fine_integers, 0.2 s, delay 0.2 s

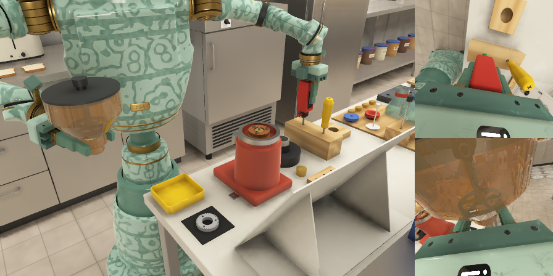R 517 -104 1080, 69 70 -18, 71 -70 1, 52. L 189 552 950, 2 0 -100, 94 34 2, 42. Base. Camera 1086 -38 1374, -85 22 -49, 27 96 -3
51677,-10372,107985,-19350,-8112,-16152,5160,18876,55178,94984,17911,25627,240,4186,0,0,0

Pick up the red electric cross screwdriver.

51657,-10429,108031,-19341,-8105,-16159,4140,19167,54550,103238,17859,25572,173,3199,-1,-1,0
